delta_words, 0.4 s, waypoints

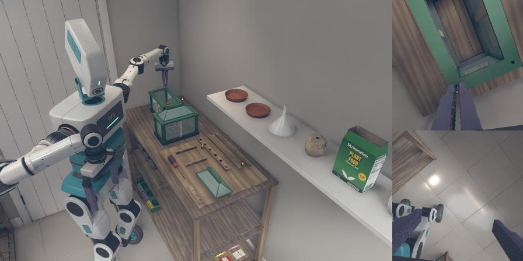R -332 817 797, 0 100 0, -32 0 -95, 128. L -223 966 2027, 0 100 4, -97 1 -23, 8. Base. Camera 1159, 0 56 83, 100 0 0

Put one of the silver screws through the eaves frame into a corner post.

R left 1 tipaway 0 L right 2 down 2 away 2 tipaway 0 close 8 B500500500
